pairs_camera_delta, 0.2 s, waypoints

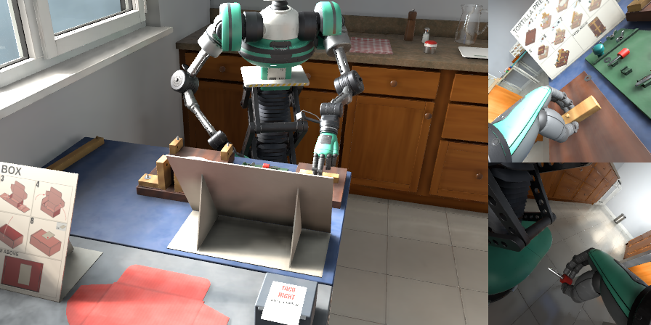R -5 68 1965, 0 89 46, 99 -6 13, 14, tips 15 33 124, 24 62 125, 6 62 125, -10 43 56, -22 42 51. L 249 39 1543, -1 93 37, 27 -35 90, 20, tips 16 -30 124, 24 -65 125, 8 -65 125, -10 -43 55, -22 -42 50. Base. Camera 1542, 0 -89 -46

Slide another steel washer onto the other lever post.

R: position x=+0 y=+0 z=+0 grip=-14 thumb thumb_x=+2 thumb_y=+16 thumb_z=-6 index index_x=-1 index_y=-7 index_z=-2 middle middle_x=+0 middle_y=-8 middle_z=-4 ring ring_x=+0 ring_y=+0 ring_z=+0 little little_x=+0 little_y=+0 little_z=+0 | L: position x=+0 y=-3 z=-1 grip=-15 thumb thumb_x=+3 thumb_y=-32 thumb_z=-14 index index_x=-2 index_y=+16 index_z=-6 middle middle_x=-3 middle_y=+18 middle_z=-9 ring ring_x=+0 ring_y=+1 ring_z=+1 little little_x=+0 little_y=+0 little_z=+0 | base forward=+0 left=+0 turn_left=+0.0
